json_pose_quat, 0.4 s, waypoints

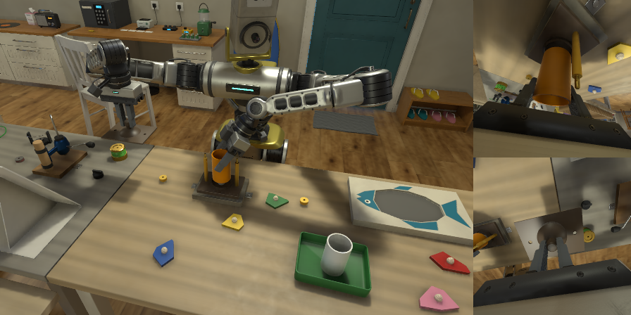R 346 -304 215, 0 0 -100, 1 -100 0, 19. L 348 -22 121, 23 -53 -82, 91 41 0, 57. Base. Camera 1050 196 659, -79 -18 -58, -23 97 1
{"right": {"position": [0.346, -0.304, 0.215], "rotation": [0.000, 1.000, 0.005, 0.000], "gripper": 0.019}, "left": {"position": [0.348, -0.022, 0.121], "rotation": [0.252, 0.518, 0.800, -0.165], "gripper": 0.057}, "base": [0.000, 0.000, 0.000]}

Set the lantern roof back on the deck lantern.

{"right": {"position": [0.346, -0.304, 0.216], "gripper": 0.000}, "left": {"position": [0.349, -0.023, 0.105], "gripper": 0.052}}
